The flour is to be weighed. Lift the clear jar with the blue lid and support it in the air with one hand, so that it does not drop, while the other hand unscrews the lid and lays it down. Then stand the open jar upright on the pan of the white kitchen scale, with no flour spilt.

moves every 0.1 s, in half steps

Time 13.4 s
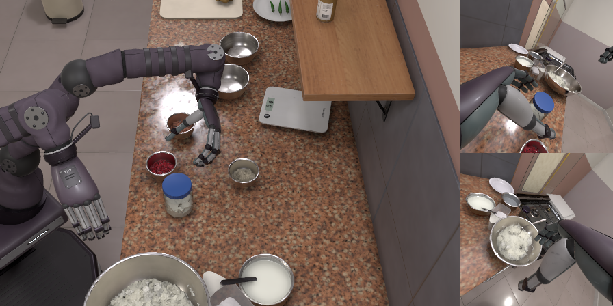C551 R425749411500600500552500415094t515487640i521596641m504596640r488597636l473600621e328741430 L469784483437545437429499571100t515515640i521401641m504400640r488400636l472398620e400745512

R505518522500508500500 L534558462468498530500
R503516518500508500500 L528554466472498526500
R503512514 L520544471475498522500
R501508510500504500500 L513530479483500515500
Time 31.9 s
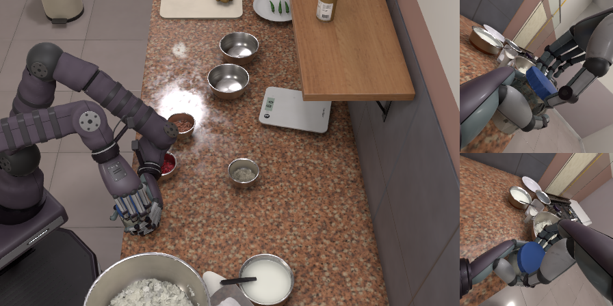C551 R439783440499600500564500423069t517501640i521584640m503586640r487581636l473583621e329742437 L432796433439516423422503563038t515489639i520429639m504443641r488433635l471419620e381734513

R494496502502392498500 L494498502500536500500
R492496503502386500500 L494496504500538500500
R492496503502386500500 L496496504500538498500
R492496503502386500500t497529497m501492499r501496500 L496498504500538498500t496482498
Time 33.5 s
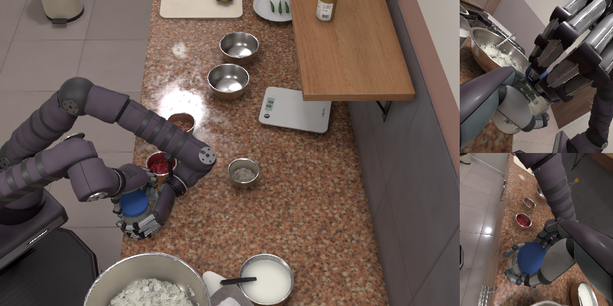C551 R437781440500600500547500588069t514500640i521583640m504586640r487581636l473582621e341756410 L429796438404516477477502597033t517486638i520432638m504444641r488434635l472419621e402746496

hold
hold
Lr500503499
hold
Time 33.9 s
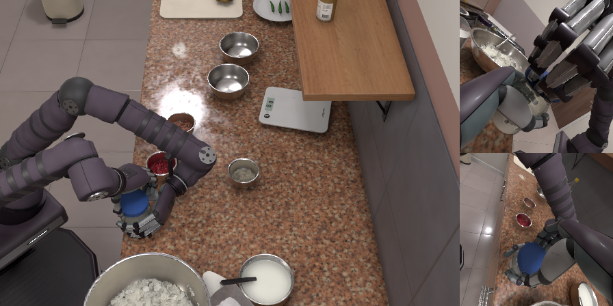C551 R437781440499600500547500588069t514500640i521583640m504586640r487581636l473582621e342756410 L429796438404517477477502597033t517486638i520432638m503444641r487434635l472419621e401746496

hold
hold
hold
hold
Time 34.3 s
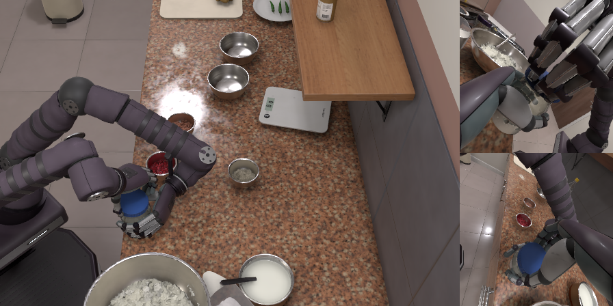C551 R437781440499600500547500588069t514500640i521583640m504586640r487581636l473582621e342756410 L429796438404517477477503597033t517486638i520432638m503444641r487435635l472419621e401746496

hold
R496492500
R496484500 L498498500
R498474502 L504498500500498498500
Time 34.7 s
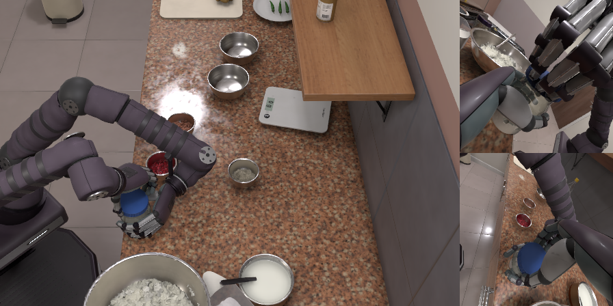C551 R437780440499600500547500588069t514500640i521583640m504586640r487581636l473582621e342756411 L429796438404517477477503597033t517486638i520432638m503444641r487435635l472419621e401746496

R500470504500502498500t501530497i499485498 L514498501500494498500
R505478512500504498500 L540496505500486500500
R507488520500508500500 L567494512500478500500
R512498527498512500500 L595492516500468500500
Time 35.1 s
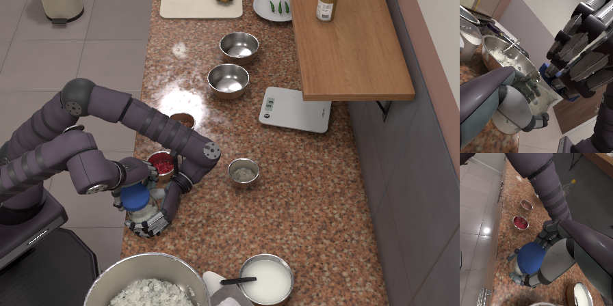C551 R438776442500600501549499587069t514500640i521584640m504586640r487581636l473582621e344757417 L436796439406517470470503595033t517486638i520432638m503444641r487435635l472419621e403747496

R514506531498514500500 L612492521500460500500
R514512533500514500500 L620490524500456500500
R514518531500514500500 L622490528500454500500
R514522529500516500500 L620490532500454500500
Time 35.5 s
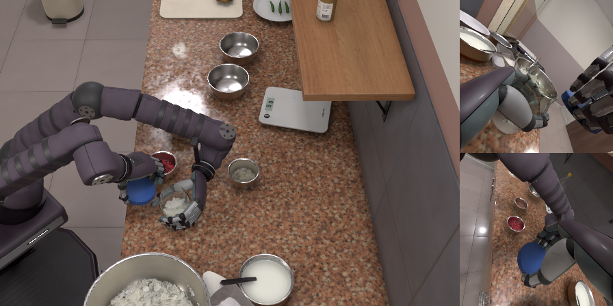C551 R442778447499600500557500582069t514500640i521584640m504586640r487581636l473582621e345758420 L458795441417517447447503585033t517486638i520432638m503444641r487435635l472419621e409753499

R514526529500516498500t502529497i499484498 L619492536500454500500
R512530527500516498500 L617492540500452500500
R512536527500514498500 L613494542500452500500
R512540525500514500500 L609494547500452500500e517524515
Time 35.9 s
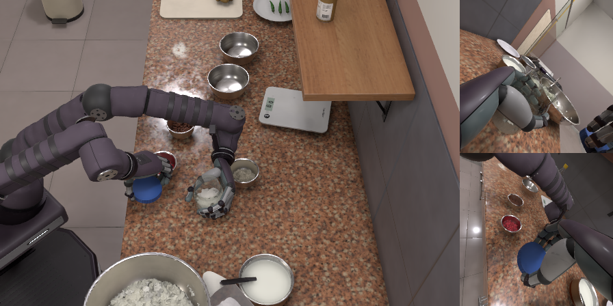C551 R445783452500600500564500577069t516501640i521584640m504586640r487581636l473582621e344756419 L478794446432517429428503569033t517486638i520432638m503444641r487435635l472419621e413758502

R510544523500514500500 L606494549500452500500e515522513
R509548521500514500500 L604494553500452498500e513520513
R507552520500516498500 L600494557500452498500
R507556518502516498500 L594496562500452500500
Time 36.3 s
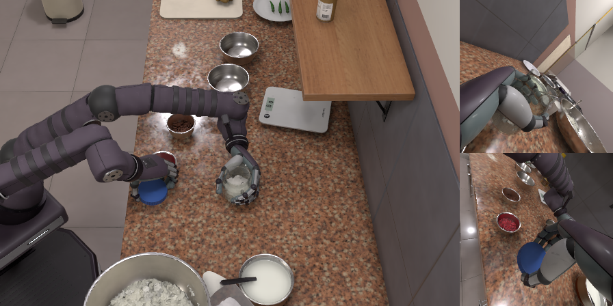C551 R447792457499600500571501570069t516501640i521584640m504586640r487581636l473582621e343755418 L501793455458517411410503543033t517486638i520432638m503444641r487435635l472419621e416761505

R505562514500514498500 L591496566500452500500
R505566512500512500500 L587496570500452500500
R505570512500510500500 L585496574500452500500
R503572510e507510489 L581498577500452500500
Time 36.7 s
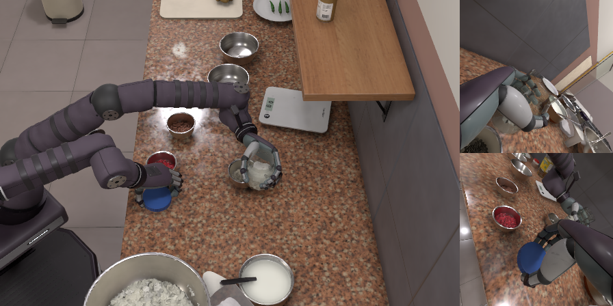C551 R449804459499600500577501564069t516501640i521584640m504586640r487581636l473582621e342755417 L520793467485517403401503515033t517486638i520432638m503444641r487435635l472419621e417763508

R501572508500504498500t499529497 L578498581500452500500
R500564504 L572498585500452500500
R498552504 L568498590500450500500
R498536502 L562500594500450498500
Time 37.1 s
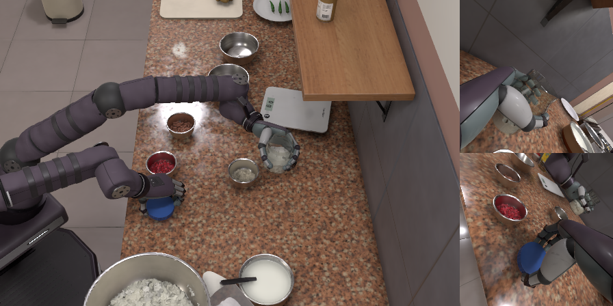C551 R450817460500600500578500563069t515501640i521584640m504586640r487581636l473582621e343756415 L535794481514517402401503486033t517486638i520432638m503444641r487435635l472419621e417765511

R496522500 L559500596500452498500
L555502603500452500500e504510506
R498502500t499522499i499488499m500494500r501496499 L553500605500452500500
Rt500507500i500496500m500498500r500499500 L549500607500452500500
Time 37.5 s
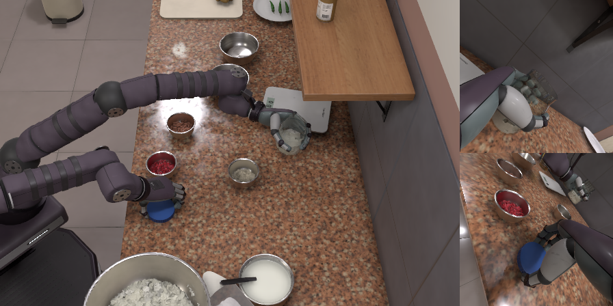C551 R450820460500600500578500563069t515501640i521584640m504586640r487581636l473582621e343756414 L548794500541516410409503458033t517486638i520432638m503444641r487435635l472419621e417766513

Rt500499500i500501500m500501500r500501500l500501500 L546502611500452500500
R496496498t500497500i500503500m500503500r500503500l500504500 L540504616500452500500
R496490498t500496500i500505500m500505500r500505500l500506500 L534502618500452500500
R496472498t500484499i500515500m500514500r500518500l500517500 L530504620500452500500
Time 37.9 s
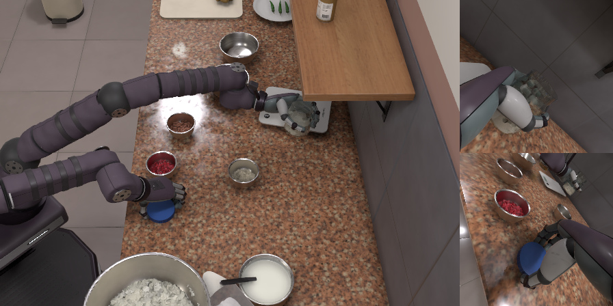C551 R450819460500600500578500563076t515497640i521588640m504589640r487584636l473586621e343756414 L558795521565516426425503434033t517486638i520432638m503444641r487435635l472419621e419769515

R496454500t500487500i500511500m500510500r500515500 L526504621500454500500
R498432502t500493500m500504500 L520504613500458500500
R496416500l500503500 L515502601500464500500
R496402500t500501500 L509500572500472500500
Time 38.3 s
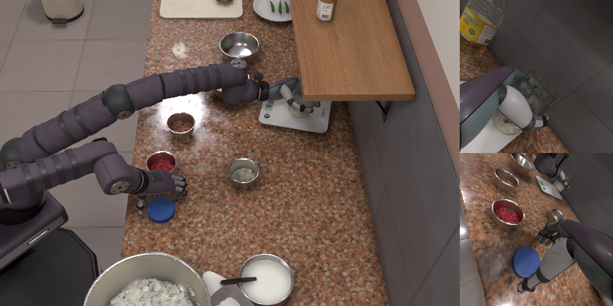C551 R450811460500600500578500563099t515484640i521599640m504599641r487599636l473601621e342755416 L563796540580516443441503419033t517486638i520432638m503444641r487435635l472419621e421774518

R496400500 L503498546502482500500
R498418500 L499496520
R496440500
R496468498 L496498502500498500500
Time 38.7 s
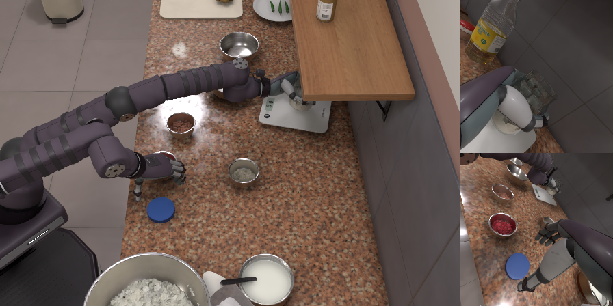C551 R450794460500600500578500563098t515485640i521599640m504598641r487599636l473602621e343755420 L565797549586517451450503413033t517486638i520432638m503444641r487435635l472419621e422776518

R496484498
hold
hold
hold
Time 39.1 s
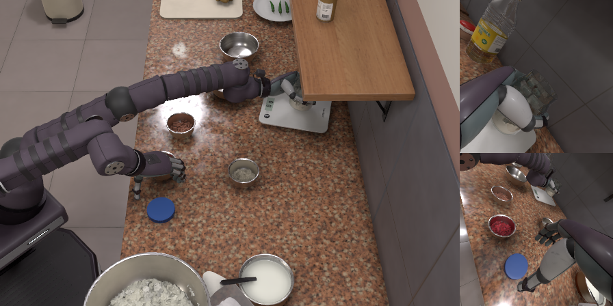C551 R450792460500600500578500563098t515485640i521599640m504598641r487599636l473602621e343755421 L565797549586517452451503413033t517486638i520432638m503444641r487435635l472419621e422776518

hold
hold
L494498498
hold
L494496498
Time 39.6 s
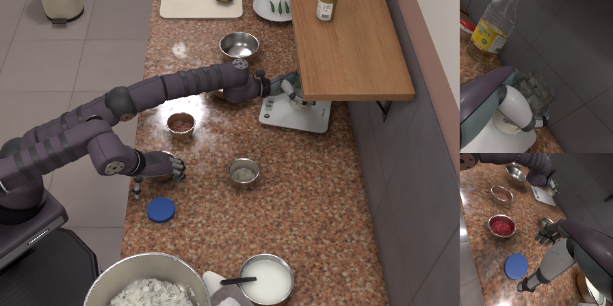C551 R450792460500600500578500563098t515485640i521599640m504598641r487599636l473602621e343755421 L565797549586517452451503413033t517486638i520432638m503444641r487435635l472419621e422776518

hold
hold
L494506498
L494514500
L494528500
